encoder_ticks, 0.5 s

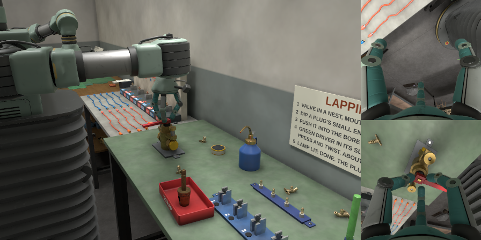R joints 92 13 -92 90 -121 107 44, 495 -4 129, -3 1 -100, -100 3 3, 29, tips 0 -23 146, 19 12 147, -18 12 146. L joints 85 94 -62 138 -121 133 -92, 249 409 221, 0 0 -100, 0 -100 0, 142, tips 0 82 147, 71 -41 147, -71 -41 147. Torso joints 250. Base. Camera 104 -958 468, 40 86 -32, 90 -43 -3
3093,2197,1004,3067,671,3271,2548,29,0,-23,146,19,12,147,-18,12,146,3021,3115,1348,3622,674,3566,1000,142,0,82,147,71,-41,147,-71,-41,147,250,0,0,2048

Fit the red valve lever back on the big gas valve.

3157,2229,1036,3155,709,3326,2580,51,0,-34,146,29,16,147,-29,17,146,3020,3116,1347,3622,674,3565,1000,142,0,82,147,71,-41,147,-71,-41,147,250,0,0,2048
